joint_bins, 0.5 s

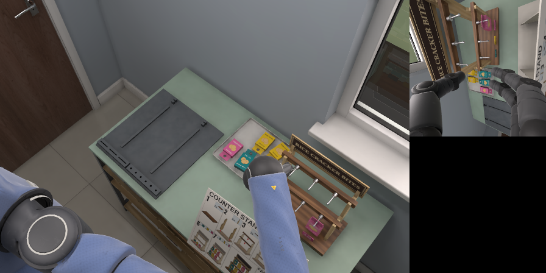R joints 93 88 -99 129 -65 -26 -32, 616 -543 383, 48 -8 -88, -81 35 -47, 53, tips 0 -38 176, 15 37 178, -15 37 178. Torso joints 905. Base. Camera 18 -694 1620, 43 31 -85, 52 -85 -4

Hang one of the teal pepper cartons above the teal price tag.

155 89 101 117 124 122 242 89 128 128 128 128 128 128 128 128 128 128 128 128 128
